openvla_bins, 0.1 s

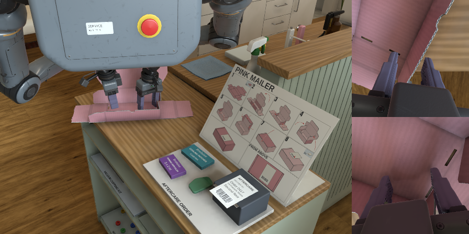R -117 -48 1432, -11 81 57, 78 -29 55, 60. L -241 -59 1335, 5 72 69, 32 65 -69, 38. Base. Camera 801, 1 -83 -56

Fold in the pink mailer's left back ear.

128 128 128 130 118 123 163 121 127 128 131 117 119 104 128 128 128
